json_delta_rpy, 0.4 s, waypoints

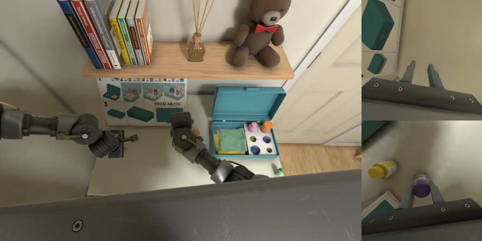R 427 -40 854, 0 0 -100, -92 38 0, 37. L 435 221 886, 37 -4 -93, -93 7 -37, 32. Base. Head -6 60. Camera 116 -6 1619, 49 -5 -87, -10 -99 0

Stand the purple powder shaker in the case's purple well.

{"right": {"position": {"x": -5.8, "y": -13.1, "z": 39.8}, "rotation": {"roll": 1.7, "pitch": -3.1, "yaw": -0.6}, "grip": 0.27}, "left": {"position": {"x": 0.1, "y": -0.1, "z": 0.0}}, "base": {"forward": 0.1, "left": 0.0, "turn_left": 0.0}}
